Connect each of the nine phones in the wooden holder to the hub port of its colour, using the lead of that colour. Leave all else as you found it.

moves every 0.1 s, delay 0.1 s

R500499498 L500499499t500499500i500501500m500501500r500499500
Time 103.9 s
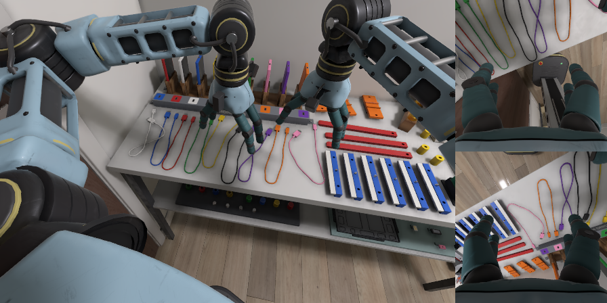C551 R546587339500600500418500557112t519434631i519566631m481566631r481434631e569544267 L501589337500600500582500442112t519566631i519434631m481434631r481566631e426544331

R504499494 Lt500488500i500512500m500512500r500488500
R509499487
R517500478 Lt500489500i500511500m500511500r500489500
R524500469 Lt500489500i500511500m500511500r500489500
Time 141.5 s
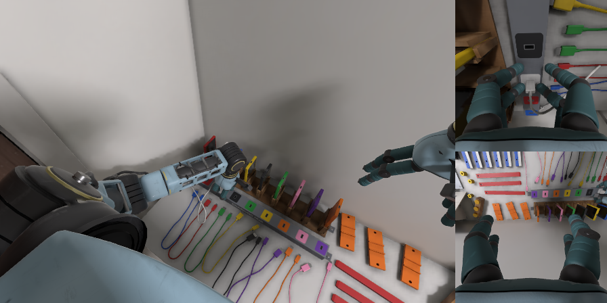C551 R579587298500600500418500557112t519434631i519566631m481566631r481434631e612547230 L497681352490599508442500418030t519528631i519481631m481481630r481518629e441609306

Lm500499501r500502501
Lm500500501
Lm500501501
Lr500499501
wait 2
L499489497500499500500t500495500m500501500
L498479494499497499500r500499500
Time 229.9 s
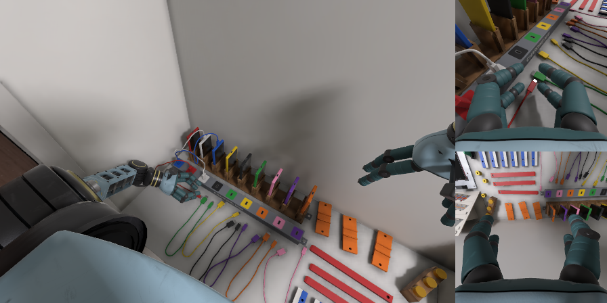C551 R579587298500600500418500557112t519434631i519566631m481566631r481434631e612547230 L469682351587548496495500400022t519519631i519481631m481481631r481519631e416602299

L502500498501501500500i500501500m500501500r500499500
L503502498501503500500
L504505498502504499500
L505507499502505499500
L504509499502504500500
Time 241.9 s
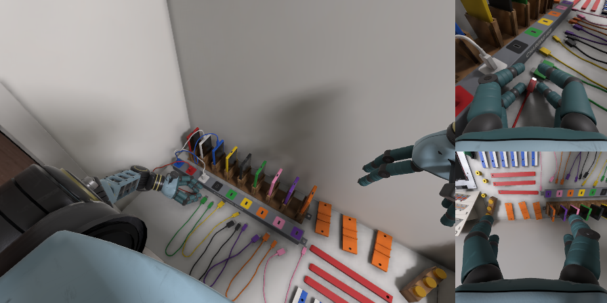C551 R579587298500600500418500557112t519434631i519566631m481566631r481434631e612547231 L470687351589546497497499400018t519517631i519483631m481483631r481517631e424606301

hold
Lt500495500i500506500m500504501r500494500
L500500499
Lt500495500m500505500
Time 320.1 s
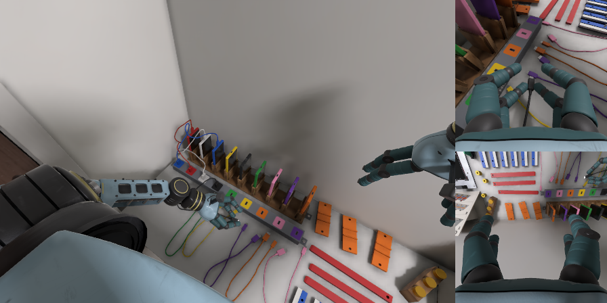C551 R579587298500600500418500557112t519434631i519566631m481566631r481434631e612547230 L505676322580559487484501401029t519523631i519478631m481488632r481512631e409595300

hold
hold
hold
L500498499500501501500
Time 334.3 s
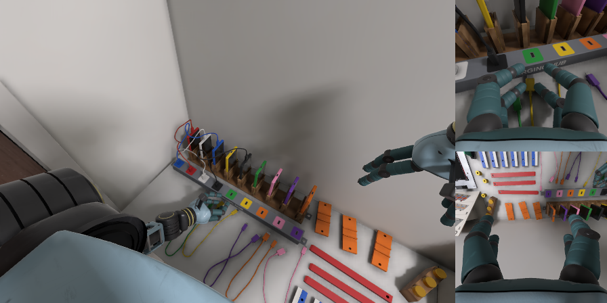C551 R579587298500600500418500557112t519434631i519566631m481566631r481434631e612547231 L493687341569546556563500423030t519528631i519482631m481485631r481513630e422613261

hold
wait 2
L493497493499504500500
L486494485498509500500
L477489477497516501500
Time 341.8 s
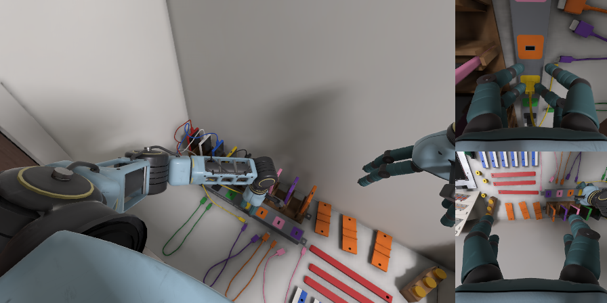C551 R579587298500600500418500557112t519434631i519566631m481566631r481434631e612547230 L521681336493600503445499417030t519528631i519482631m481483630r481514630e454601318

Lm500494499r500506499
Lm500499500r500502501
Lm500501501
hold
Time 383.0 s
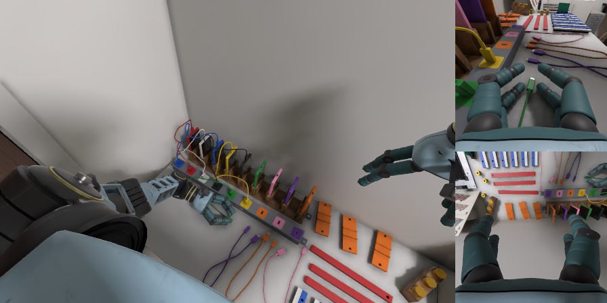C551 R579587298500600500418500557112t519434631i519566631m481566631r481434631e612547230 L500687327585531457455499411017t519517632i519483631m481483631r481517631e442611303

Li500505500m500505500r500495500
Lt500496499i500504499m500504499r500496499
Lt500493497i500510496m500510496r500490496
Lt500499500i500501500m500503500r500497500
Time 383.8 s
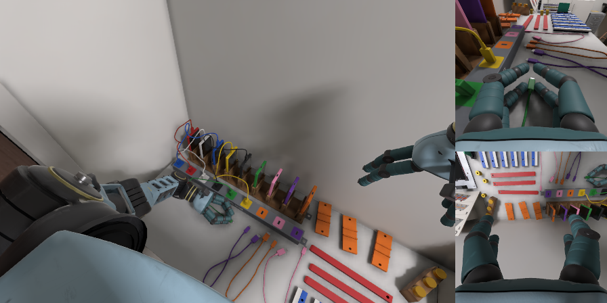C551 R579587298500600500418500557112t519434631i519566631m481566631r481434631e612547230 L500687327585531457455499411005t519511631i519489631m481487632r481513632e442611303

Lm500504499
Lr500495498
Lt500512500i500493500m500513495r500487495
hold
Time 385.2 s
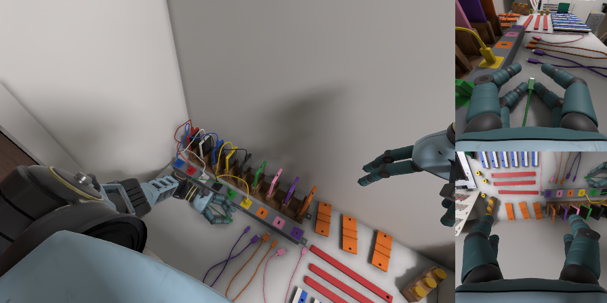C551 R579587298500600500418500557112t519434631i519566631m481566631r481434631e612547230 L500687327585531457455499411029t519523631i519478631m481488632r481512632e442611303

L498484498501500501500
L497479497502500502500
L497477496502500502500
L497479496502499502500e470490494
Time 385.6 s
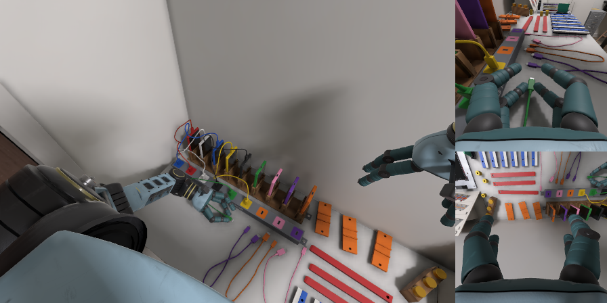C551 R579587298500600500418500557112t519434631i519566631m481566631r481434631e612547230 L499681327584534457455500411029t519523631i519478631m481488632r481512632e430610299

L498483497
L499487497501500501500
L500492498
L500496499500500500500
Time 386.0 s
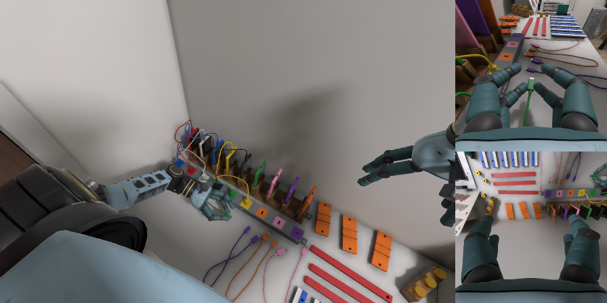C551 R579587298500600500418500557112t519434631i519566631m481566631r481434631e612547230 L499676326583536458455500411029t519523631i519478631m481488632r481512632e423607298

hold
hold
L502492499503500504500
L504483498506501510500
L508471498510501516500
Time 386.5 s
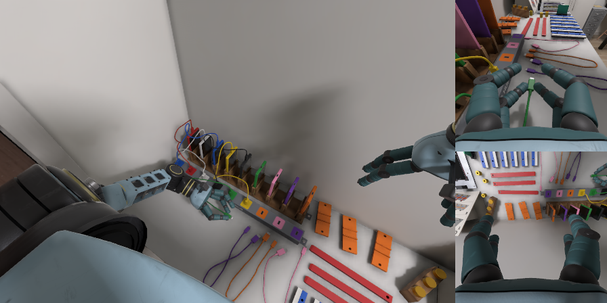C551 R579587298500600500418500557112t519434631i519566631m481566631r481434631e612547230 L499675327583539459455501411029t519523631i519478631m481488632r481512632e420605298

L511462497512501521500
L514456498515501524500
L517454499516501526500
L521456502517501526500
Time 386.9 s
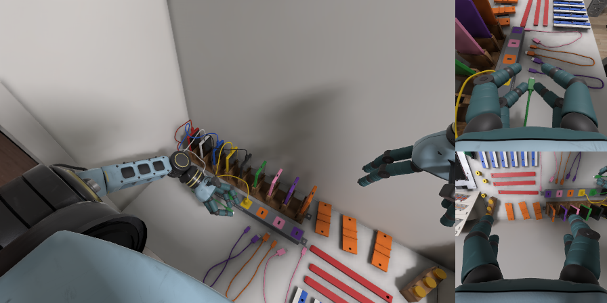C551 R579587298500600500418500557112t519434631i519566631m481566631r481434631e612547231 L503663327568565466453502412029t519523631i519478631m481488632r481512632e410591306

L523459506517500527500
L524463512517499527500
L525466516518498528500
L527469520519498528500
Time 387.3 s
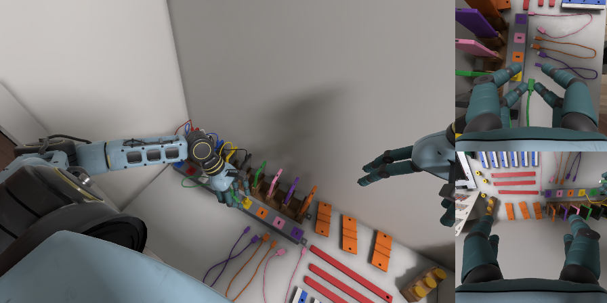C551 R579587298500600500418500557112t519434631i519566631m481566631r481434631e612547230 L510649330541589482451505413029t519523631i519478631m481488632r481512632e418589315

L529472522519498528500
L532476526519498528500
L535482530518498528500
L538492536517498526500
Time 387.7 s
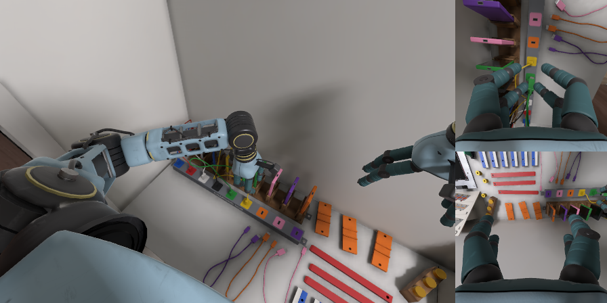C551 R579587298500600500418500557112t519434631i519566631m481566631r481434631e612547230 L519640339509599505451508413029t519523631i519478631m481488632r481512632e443593324

L539502539516499524500
L532513534513499519500
L523521526509500513500
L513523516505500507500
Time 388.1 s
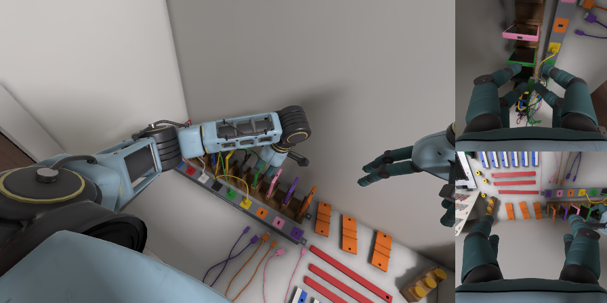C551 R579588298500600500418500558112t519434631i519566631m481566631r481434631e612547230 L531642353482596522450510414029t519523631i519478631m481488632r481512632e467590325

L507521509503500503500
L502514503
hold
hold
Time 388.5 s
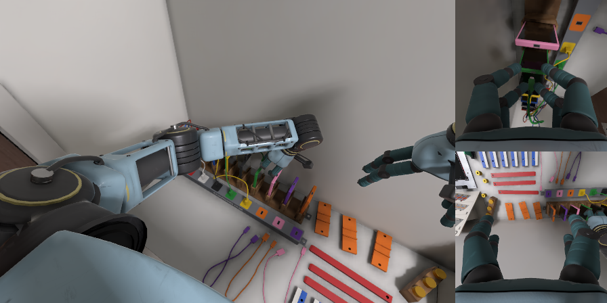C551 R579587298500600500418500557112t519434631i519566631m481566631r481434631e612547230 L534648356477594526450511414029t519523631i519478631m481488632r481512632e473590323

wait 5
L499500499
hold
hold
hold
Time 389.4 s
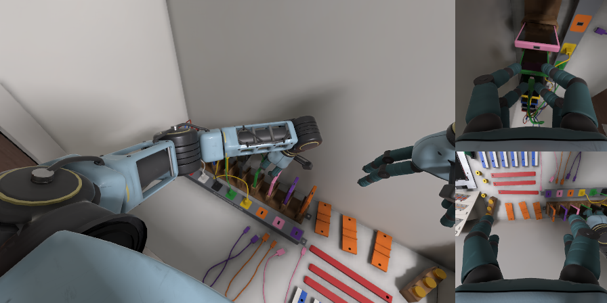C551 R579587298500600500418500557112t519434631i519566631m481566631r481434631e612547230 L534648356477594525450511414029t519523631i519478631m481488632r481512632e472590323

L500502498501499504500
L501505497503497507500
L501505498503497507500
L499504499
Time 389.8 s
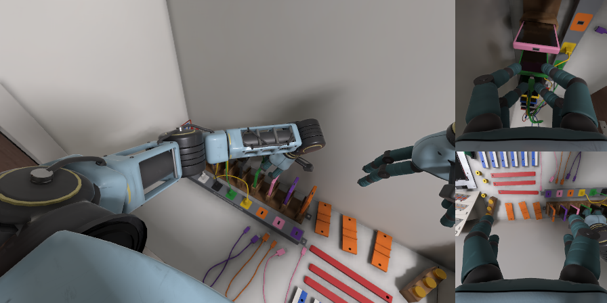C551 R579587298500600500418500557112t519434631i519566631m481566631r481434631e612547230 L535650356471592527451510413029t519523631i519478631m481488632r481512632e477590322

hold
hold
hold
hold
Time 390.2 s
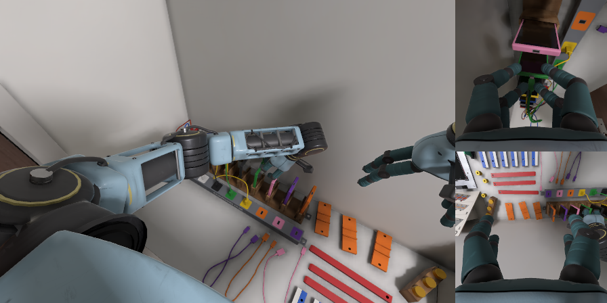C551 R579587298500600500418500557112t519434631i519566631m481566631r481434631e612547230 L534651356470591527452510413029t519523631i519478631m481488632r481512632e477590321

hold
L499501500
L498503501
L497503501
L497503501
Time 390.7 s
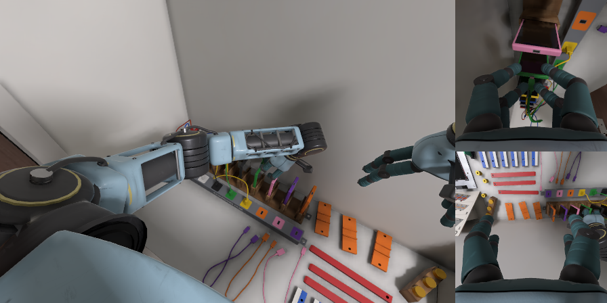C551 R579587298500600500418500557112t519434631i519566631m481566631r481434631e612547230 L534651356470591527452510413029t519523631i519478631m481488632r481512632e477590321

L497503500499500500500
L498503500498500501500
L498503500497500501500
L498503500497500501500
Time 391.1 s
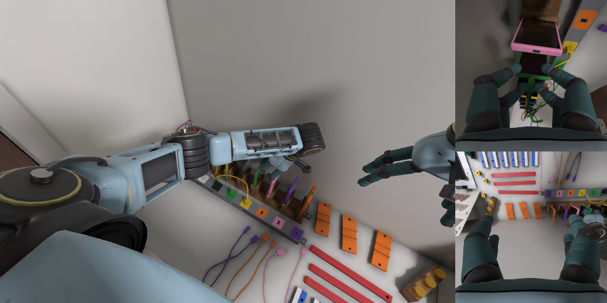C551 R579587298500600500418500557112t519434631i519566631m481566631r481434631e612547231 L534652357469591526452508413029t519523631i519478631m481488631r481512632e478590321

L498503500
hold
hold
L497505500498500501500
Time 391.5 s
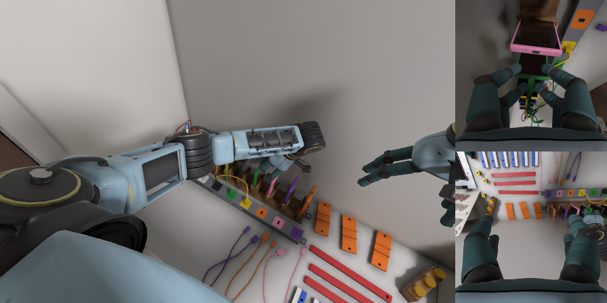C551 R579587298500600500418500557112t519434631i519566631m481566631r481434631e612547231 L534652357468592524451506413029t519523631i519478631m481489631r481512632e478590321

L497509500497500501500
L497511500496500502500
L496511501496500502500
L497508501
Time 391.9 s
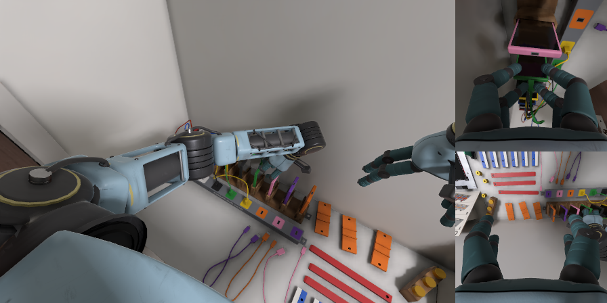C551 R579587298500600500418500557112t519434631i519566631m481566631r481434631e612547231 L533654357466592521451502413029t519523631i519478631m481488631r481511631e481589321

hold
L498501500
L498498500
L499497500
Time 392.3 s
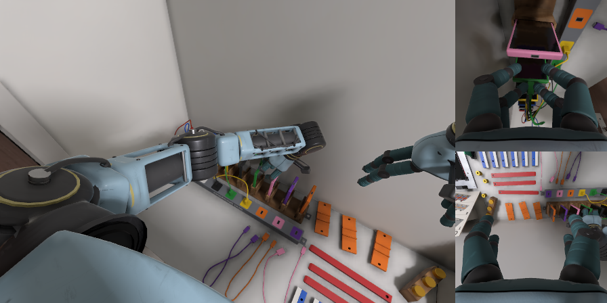C551 R579587298500600500418500557112t519434631i519566631m481566631r481434631e612547231 L533655357465591520451501413029t519523631i519478631m481488631r481511631e482589320

hold
hold
hold
hold
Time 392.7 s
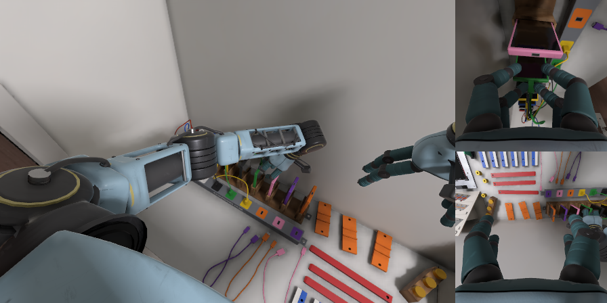C551 R579587298500600500418500557112t519434631i519566631m481566631r481434631e612547230 L533654357465592520451500413029t519523631i519478631m481488631r481512632e481589320

Lm500493500r500507500
Lm500495499r500505499
Lm500495499r500505499
Lm500493499r500507499
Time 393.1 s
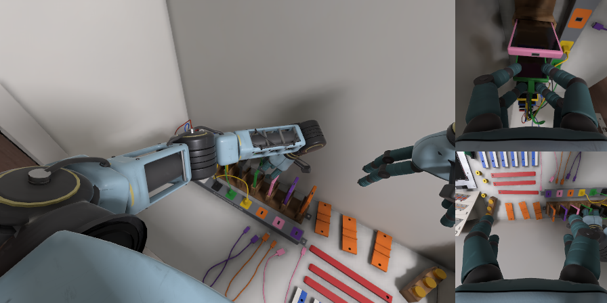C551 R579587298500600500418500557112t519434631i519566631m481566631r481434631e612547230 L533654357465592520451500413029t519523631i519478631m481484631r481516631e481589320

Lm500496500r500504500
hold
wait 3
L500490498t500498499i500503499m500503499r500497499
L502479497499500498500t500492498i500513496m500512496r500487496
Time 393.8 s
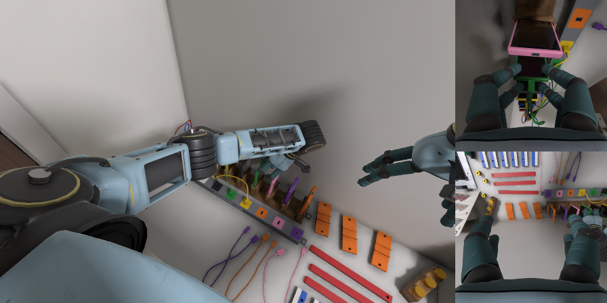C551 R579587298500600500418500557112t519434631i519566631m481566631r481434631e612547230 L533654357465592520451500413029t519523631i519478631m481480631r481520631e481589320

L504465496497499494500t500498499i500504499m500504499r500496499e491490512
L505457494495498489500t500491498i500514496m500513496r500487496
L502456492491497482500t500500501i500500501m500499501r500501501
L498459490488495476500t500494499i500509498m500507498r500493498
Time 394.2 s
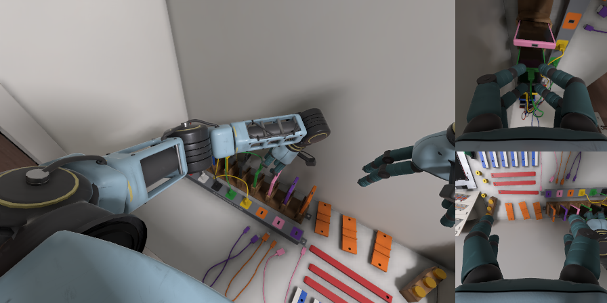C551 R579587298500600500418500557112t519434631i519566631m481566631r481434631e612547230 L535642355474595516452501412012t519516629i519487628m481489628r481511628e474586325

L491468486487492472500t500504502i500492503m500491503r500509503
L486477482486489472500
L481486477486487473500m500491503
L478492474485485474500r500505501
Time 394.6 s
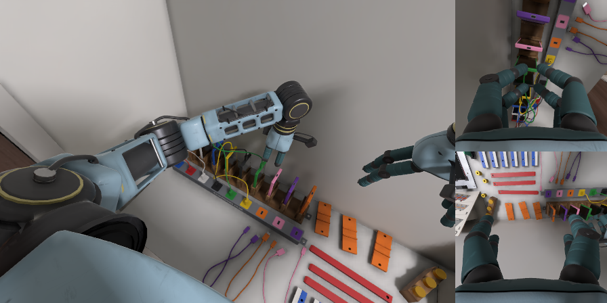C551 R579587298500600500418500557112t519434631i519566631m481566631r481434631e612547230 L534631350506600499462502408018t519518631i519484631m481484630r481516630e456591326

L475497472486483475500
L474501471487481475500
L472506471489480476500
L471510472491479476500
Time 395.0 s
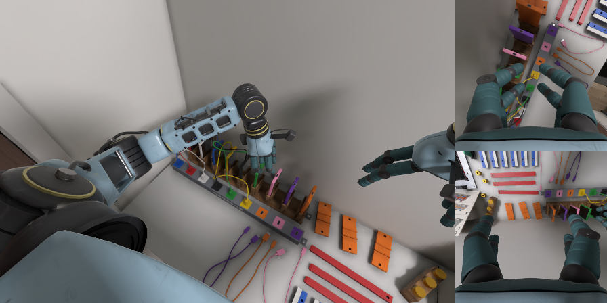C551 R579587298500600500418500557112t519434631i519566631m481566631r481434631e612547230 L526630340538592489482495402022t519519631i519481631m481481631r481519631e433598317

L470515475494477477500
L470519477497476478500
L470525480501474480500
L470530483504473481500
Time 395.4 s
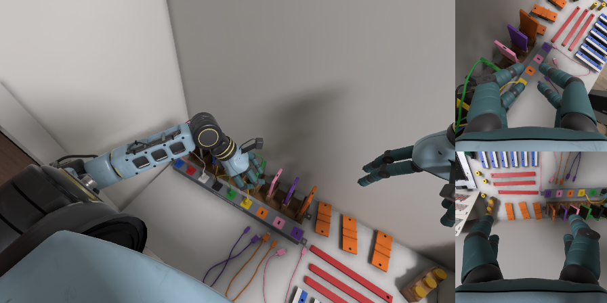C551 R579587298500600500418500557112t519434631i519566631m481566631r481434631e612547230 L517635332564577498508490401022t519519631i519481631m481481631r481519631e410596299

L470535487507472484500
L469540491509471486500
L469545494511470489500
L469549495512470491500
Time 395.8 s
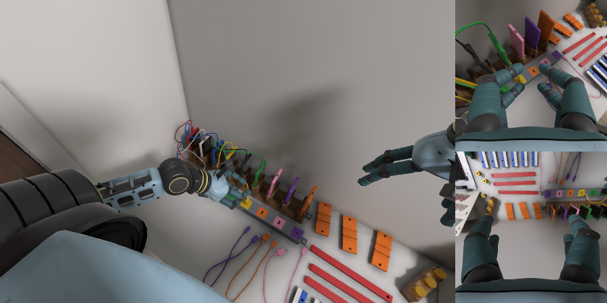C551 R579587298500600500418500558112t519434631i519566631m481566631r481434631e612547231 L507648330574562527539493408022t519519631i519481631m481481631r481519631e403598271

L471554496513471492500
L475557496513474492500
L483554498512482492500
L490547500510490492500
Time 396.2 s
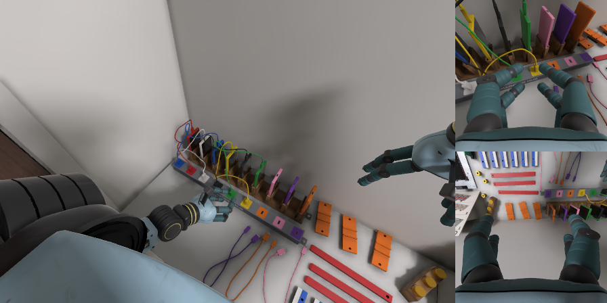C551 R579587298500600500418500557112t519434631i519566631m481566631r481434631e612547231 L496666331565547559567500426022t519519631i519481631m481481631r481519631e414605250

L496536502507496493500
L498526503504499494500
L499514501
L499506500
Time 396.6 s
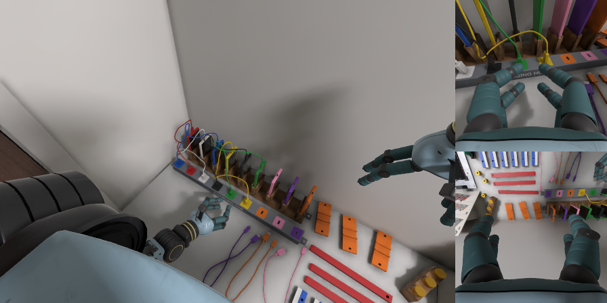C551 R579587298500600500418500557112t519434631i519566631m481566631r481434631e612547231 L495678331566536566571500430022t519519631i519481631m481481631r481519631e416608255

hold
hold
hold
hold
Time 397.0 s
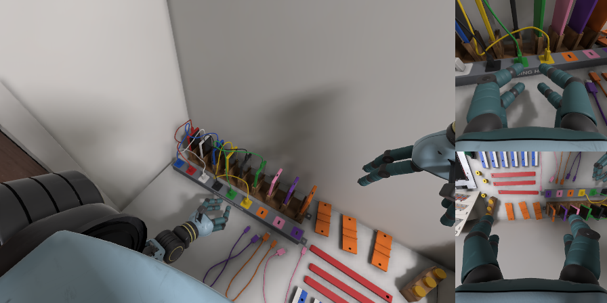C551 R579587298500600500418500558112t519434631i519566631m481566631r481434631e612547231 L495679331566536566571500430022t519519631i519481631m481481631r481519631e416608256

hold
hold
L501499499
hold
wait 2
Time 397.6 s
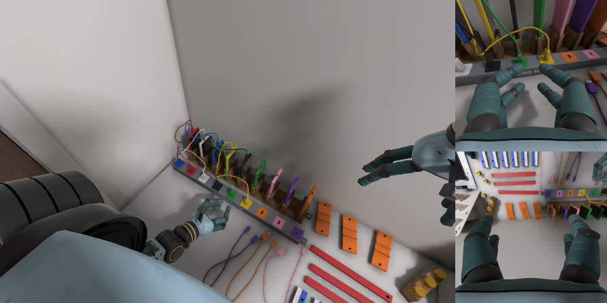C551 R579587298500600500418500557112t519434631i519566631m481566631r481434631e612547231 L495679331566536566571500430022t519519631i519481631m481481631r481519631e416609256

B500499500
B500492501
L500500499 B500480502
B500466503
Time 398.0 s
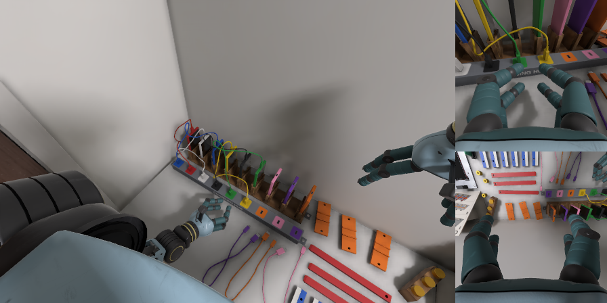C551 R580587298501600499418501557112t519434631i519566631m481566631r481434631e614547229 L496679331566536566571499430022t519519631i519481631m481481631r481519631e419609254

B501455503
B501447504
B500444504
B500445504
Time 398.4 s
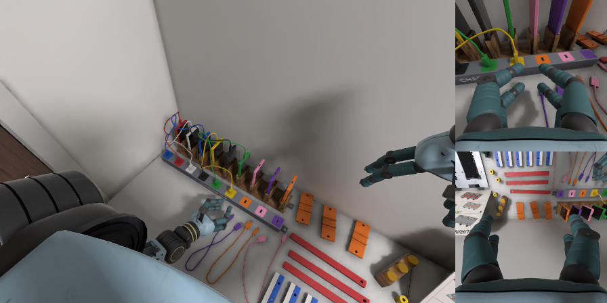C551 R580588298500600500418500558112t519434631i519566631m481566631r481434631e612547231 L495679331566536566571500430022t519519631i519481631m481481631r481519631e416609256

B501451504
B501461503
B500473502
B500487501
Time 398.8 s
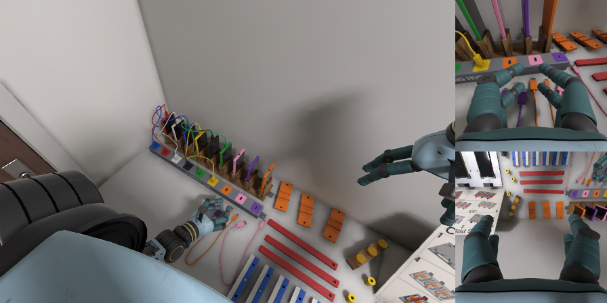C551 R579588299500600500418500557112t519434631i519566631m481566631r481434631e610547232 L494679332566536566571500430022t519519631i519481631m481481631r481519631e415609257

hold
hold
hold
hold
